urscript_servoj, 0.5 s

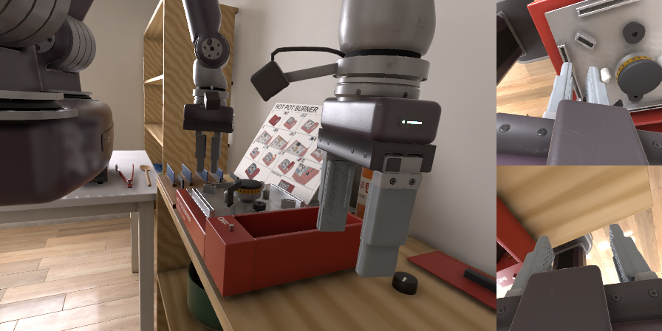R joints 23 2 47 101 0 31 -8, 350 -313 148, -1 0 -100, -26 -97 0, 69. L joints -23 20 20 124 4 17 84, 328 68 126, -1 -2 -100, 90 -43 0, 18. Torso joints 725. Base. Camera 158 -492 262, 41 88 -22, 91 -41 7
servoj([0.4036, 0.0267, 0.8165, 1.7567, -0.0044, 0.5449, -0.1383]) # right
rq_move(68) # right
servoj([-0.4065, 0.3419, 0.3447, 2.1595, 0.0728, 0.2963, 1.4599]) # left
rq_move(206) # left
set_torso([0.725])
set_base([0.000, 0.000, 0.0000])

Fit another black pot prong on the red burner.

servoj([0.4032, 0.0224, 0.8156, 1.7567, -0.0061, 0.5490, -0.1364]) # right
servoj([-0.0090, 0.3307, 0.4056, 2.3025, 0.0904, 0.1063, 1.4423]) # left
rq_move(198) # left
set_torso([0.724])
